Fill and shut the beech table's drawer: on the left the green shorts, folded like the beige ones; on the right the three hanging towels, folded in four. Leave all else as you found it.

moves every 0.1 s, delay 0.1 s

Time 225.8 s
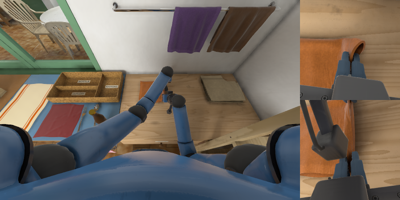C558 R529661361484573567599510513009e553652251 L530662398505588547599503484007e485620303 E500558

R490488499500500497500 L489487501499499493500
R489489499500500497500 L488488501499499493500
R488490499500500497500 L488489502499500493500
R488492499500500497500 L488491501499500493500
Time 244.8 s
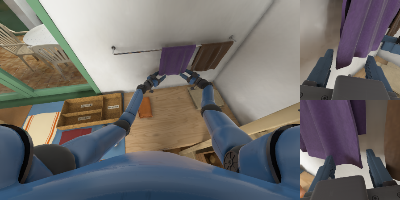C558 R571652416430500571571500570059e582622306 L527651408570504571571495430061e462638291 E500558

hold
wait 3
R499499500
L499500500
R499499501 L499500501
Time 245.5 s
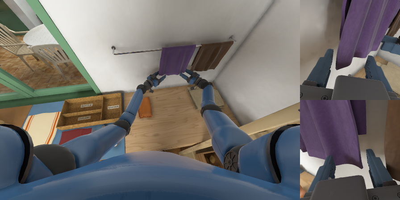C558 R571652416430500571571500570059e582622306 L527651408570504571571495430061e462638291 E500558

hold
hold
hold
R499500500500500500489 L501499500500500500487
R498500501500500500477 L501499501500500500475
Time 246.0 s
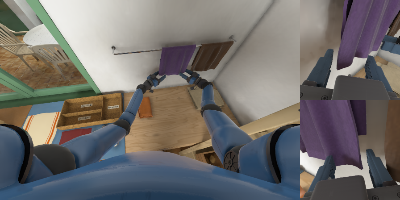C558 R570652416430500571571500570059e582622306 L527651408570504571571495430061e462638291 E500558

R498499502 L502500501
R499499502 L501500501
R499500501 L501500501
hold
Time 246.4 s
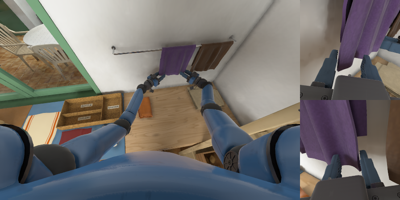C558 R570652417430500571571500570036e582621307 L528651409570504571571495430038e462638292 E500558

hold
R500499499500500500488 L500499499500500500488
hold
hold
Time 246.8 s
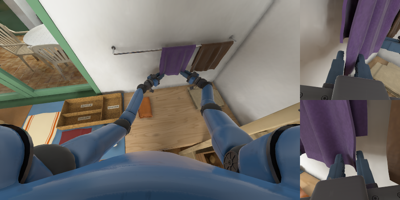C558 R570652417430500571571500570024e582621307 L528651409570504571571494430024e462638292 E500558

hold
R500500500500500500488 L500500500500500500490
L500500500500500500490
L500499500500500500497
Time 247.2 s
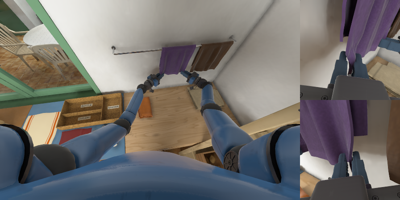C558 R570652417430500571571500570012e582621307 L528651409570504571571494430014e462638292 E500558

hold
hold
R500499500500500500488 L499500499501500500494
L499500499501500500494
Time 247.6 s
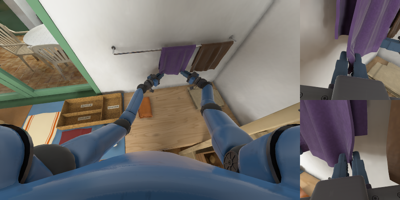C558 R570652417430500571571500570005e582621307 L528651409570504571571495430009e462637292 E500558

hold
hold
hold
hold
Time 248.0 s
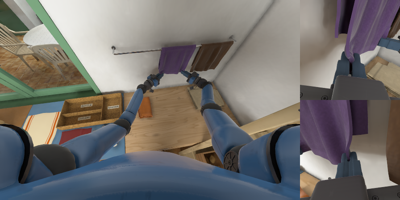C558 R570652417430500571571500570003e582621307 L528651409570504571571495430009e462638292 E500558

hold
hold
R500500498 L500500499499500500500
R501499493499500500500 L501499494498500500500
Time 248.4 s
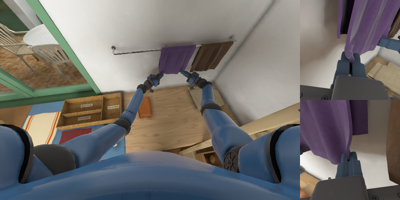C558 R570652417430500571571500570003e582621307 L528651409570504571571495430009e462638292 E500558

R502498487497500499500 L502498487497500500500
R503496478494501499500 L502496479495500499500
R503493470492501499500 L501494473492500498500
R503490465491500499500 L501491468491500498500
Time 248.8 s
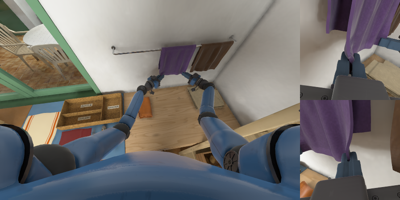C558 R571651411430505572572503569003e579630298 L528651404570507571571491430009e461641286 E500558

R503487463490500499500 L502488465490500498500
R501485465489501498500 L501487466489500498500
R499483467489501498500 L498485469489500498500
R497480469490500499500 L497482471489501498500
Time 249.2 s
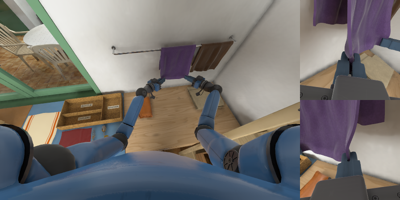C558 R572645394432520571574513567003e575641284 L529645388570517569571477433009e458646275 E500558

R496477470492501499500 L497478471489501497500
R496473471493501499500 L496474471489501497500
R496470472492501499500 L496471472489502498500
R497467475492501498500 L497468474489502498500
